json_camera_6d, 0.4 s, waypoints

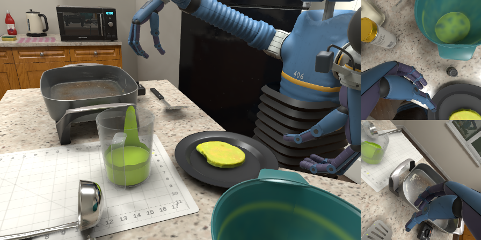R -84 -215 792, 13 86 49, -91 30 -27, 40, tips 15 14 144, 23 69 142, 6 69 142, -11 70 138. L 229 55 486, -46 47 75, -48 -84 24, 42, tips 14 -13 144, 23 -70 142, 6 -70 142, -11 -71 137. Camera 371, 4 -90 -42
{"right": {"position": [-0.084, -0.215, 0.792], "rotation": [0.381, 0.407, -0.830, -0.915, 0.297, -0.274], "gripper": 0.040, "thumb": [0.015, 0.014, 0.144], "index": [0.023, 0.069, 0.142], "middle": [0.006, 0.069, 0.142], "ring": [-0.011, 0.070, 0.138]}, "left": {"position": [0.229, 0.055, 0.486], "rotation": [-0.748, 0.256, -0.612, -0.482, -0.844, 0.236], "gripper": 0.042, "thumb": [0.014, -0.013, 0.144], "index": [0.023, -0.070, 0.142], "middle": [0.006, -0.070, 0.142], "ring": [-0.011, -0.071, 0.137]}}

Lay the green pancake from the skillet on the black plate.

{"done": true}
